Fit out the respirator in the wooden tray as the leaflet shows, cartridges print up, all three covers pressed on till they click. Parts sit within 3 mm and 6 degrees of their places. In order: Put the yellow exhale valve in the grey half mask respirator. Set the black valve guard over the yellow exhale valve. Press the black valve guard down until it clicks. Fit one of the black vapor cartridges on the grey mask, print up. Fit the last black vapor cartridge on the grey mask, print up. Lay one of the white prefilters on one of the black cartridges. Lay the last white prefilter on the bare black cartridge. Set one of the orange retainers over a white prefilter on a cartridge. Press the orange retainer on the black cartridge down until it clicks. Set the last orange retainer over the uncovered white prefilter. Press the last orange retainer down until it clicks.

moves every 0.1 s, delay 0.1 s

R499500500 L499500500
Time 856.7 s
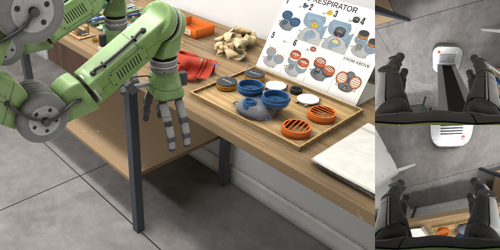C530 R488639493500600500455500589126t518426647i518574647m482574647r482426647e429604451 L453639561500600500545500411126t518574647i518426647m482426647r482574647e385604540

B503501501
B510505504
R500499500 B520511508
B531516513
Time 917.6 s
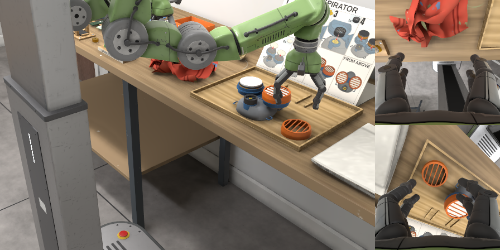C530 R578652548499600501402499521083t518450647i518549646m482549646r482451646e504605531 L478639637500600500561500421126t518574647i518426647m482426647r482574647e415605603

R499527500
R498518500
R499508500
hold
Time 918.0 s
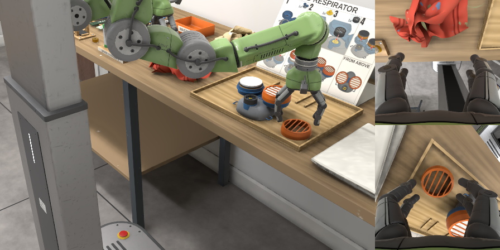C530 R578662547500600500402500518083t518450647i518549646m482549646r482451646e503609531 L478639637500600500561500421126t518574647i518426647m482426647r482574647e415605603

hold
hold
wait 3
R499505499500494500500
R499510499500489500500
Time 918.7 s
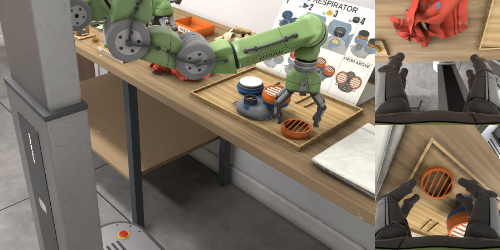C530 R578663547500600500401500516083t518450647i518549646m482549646r482451646e503610531 L478639637500600500561500421126t518574647i518426647m482426647r482574647e415605603

R499513499500490500500
R499513500500494499500t500504500i500497500m500497500r500503500
R499509500t500506500i500495500m500495500r500505500
R499504500t500506500i500495500m500495500r500505500
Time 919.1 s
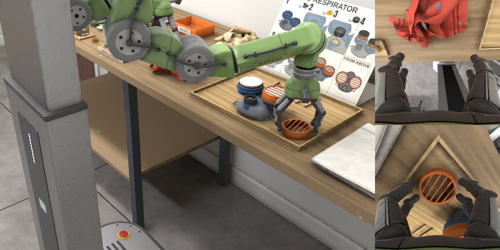C530 R578668547500600500400500505078t518453647i518547646m482547646r482453646e503611531 L478639637500600500561500421126t518574647i518426647m482426647r482574647e415605603

Rt500503500i500495500m500495500r500505500
Ri500495500m500495500r500505500
Rt500499500i500496500m500496500
Rt500504500i500490500m500490500r500511500
R499498500t500509499i500484498m500484498r500517498
R499492500t500511499i500483498m500483498r500519498
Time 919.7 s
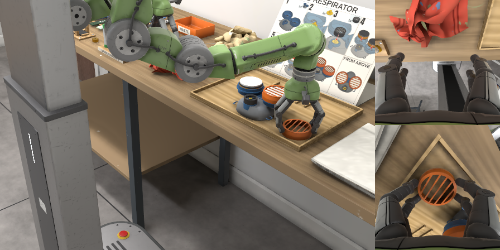C530 R578669547500600500400500506071t518456647i518542647m482542647r482457647e503612531 L478639637500600500561500421126t518574647i518426647m482426647r482574647e415605603

R499482500
R499466500m500485498
R498454500500501500500
R496453504500505501500
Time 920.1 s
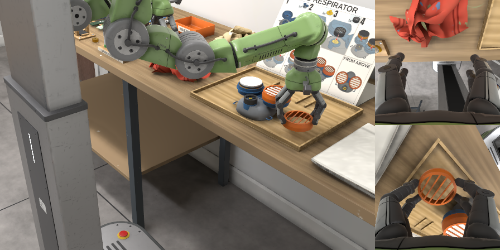C530 R578656547501600500400501506069t518457647i518542646m482541646r482457647e503607531 L478639637500600500561500421126t518574647i518426647m482426647r482574647e415605603

R493460509500511501500
R488472518500520500500
R483484525500528500500
R480492529500533501500
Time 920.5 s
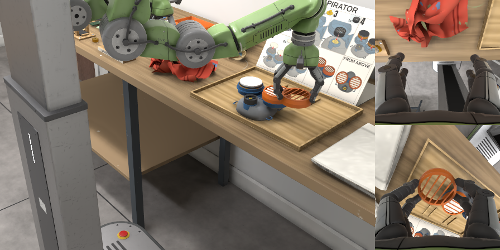C530 R574644554501600500405501532069t518457647i518542646m482541646r482457647e502603533 L478639637500600500561500421126t518574647i518426647m482426647r482574647e415605603

R480495529501534501500
R480498529501534501500
R480498529500534500500
R480498530500535500500
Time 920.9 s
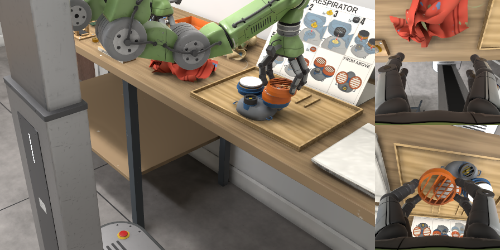C530 R565643566501600500431500573069t518457647i518542646m482541646r482457647e499606536 L478639637500600500561500421126t518574647i518426647m482426647r482574647e415605603

R480498530501535500500
R481498529501534501500
R481497529501534501500
R480498529500534500500
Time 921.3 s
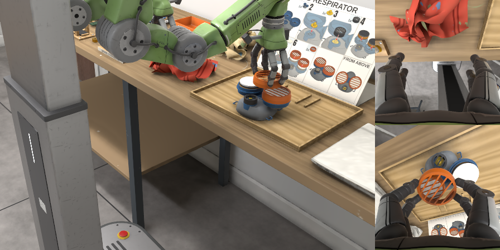C530 R557642578500600500474500597069t518457647i518542646m482541646r482457647e497608539 L478639637500600500561500421126t518574647i518426647m482426647r482574647e415605603

R480498529500533500500
R482501525501530500500
R485504521501525500500
R490508513501516501500
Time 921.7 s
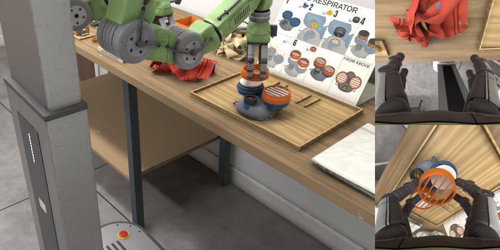C530 R550643589501600500516500599069t518457647i518542646m482541646r482457646e495609542 L478639637500600500561500421126t518574647i518426647m482426647r482574647e415605603

R496509506501508501500
R499506501
R499502499
hold
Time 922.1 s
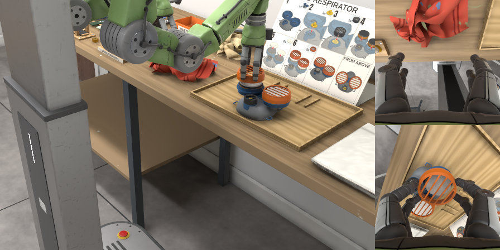C530 R549646590500600500523500597069t518457647i518542646m482541646r482457646e495611542 L478639637500600500561500421126t518574647i518426647m482426647r482574647e415605603

hold
hold
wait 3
R500504500
R501508500
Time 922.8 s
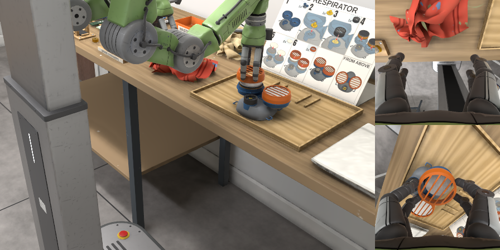C530 R549646590500600501523500597069t518457647i518542646m482541646r482457647e496611542 L478639637500600500561500421126t518574647i518426647m482426647r482574647e415605603

R501512501e500506500
R501513501e499503499
R500512500e498503499
R499509499t500507500i500488499m500489499r500514499e498503499
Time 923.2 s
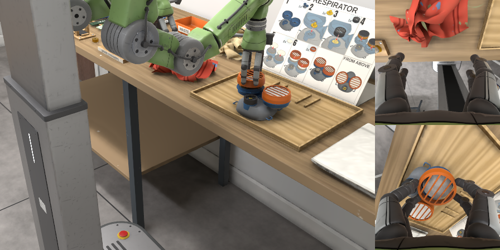C530 R550651591500600500523500597069t518457647i518542646m482541646r482457647e495613542 L478639637500600500561500421126t518574647i518426647m482426647r482574647e415605603

R499505499t500502500i500496500m500496500r500505500e498501499
R499502499t500499500i500501500m500501500r500499500e499500499
R499501499t500499500i500501500m500501500r500499500e499499500
R499501500t500498500i500502500m500502500r500498500e499498500
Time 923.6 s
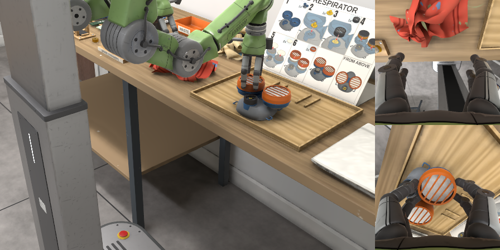C530 R550653591500600501523500597072t519455647i518543646m482543647r482456647e495614542 L478639637500600500561500421126t518574647i518426647m482426647r482574647e415605603

Rt500498500i500502500m500502500r500498500e499498500
Rt500496500i500504500m500504500r500496500
Rt500497500i500503500m500503500r500497500
Rt500499500m500503500r500498500
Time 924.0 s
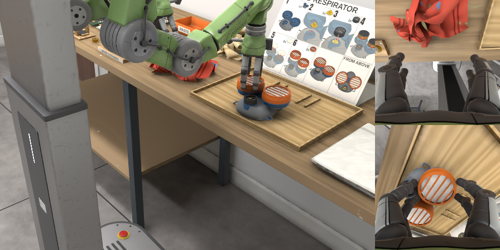C530 R550653591500600501523500597079t519452647i518547647m482546647r482452647e495613541 L478639637500600500561500421126t518574647i518426647m482426647r482574647e415604603

R500498499i500501500
R500494499
R499490499
R499489500
R499491500
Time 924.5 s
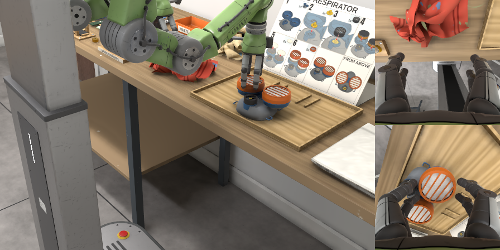C530 R550651591500600501523499597079t519452647i518547647m482547647r482452647e495611542 L478639637500600500561500421126t518574647i518426647m482426647r482574647e415604603

hold
R499498499
hold
hold
Rt500503500i500497500m500497500r500503500
